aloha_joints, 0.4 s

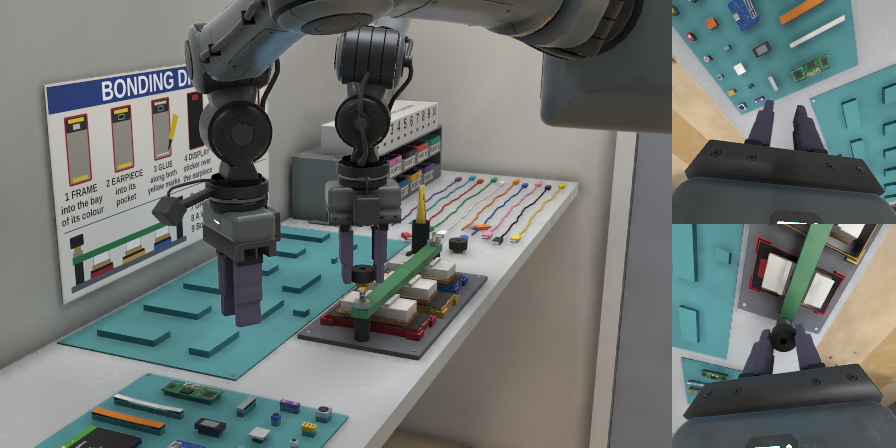R joints 96 -19 -109 91 -69 6 79, 303 157 98, 0 0 -100, -86 -51 0, 32. L joints 113 73 -129 123 -72 -4 12, 361 380 113, 0 0 -100, 82 -57 0, 30. Torso joints 585. Base. Camera -133 1186 476, 40 -87 -27, -91 -42 0
[1.970, 1.266, -2.256, 2.139, -1.255, -0.062, 0.216, 0.31, 1.682, -0.336, -1.906, 1.587, -1.197, 0.103, 1.384, 0.34, 0.585, 0.000, 0.000, 0.000]

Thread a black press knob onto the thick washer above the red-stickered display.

[1.970, 1.266, -2.256, 2.139, -1.255, -0.062, 0.216, 0.31, 1.672, -0.342, -1.916, 1.577, -1.191, 0.096, 1.380, 0.29, 0.585, 0.000, 0.000, 0.001]
